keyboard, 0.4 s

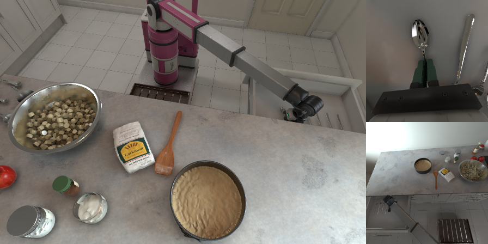R 559 841 561, -2 97 24, 100 1 5, 6. Camera 857, 2 84 54, 100 -2 0

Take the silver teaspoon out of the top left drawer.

> a2 r8 w20 e15 x6
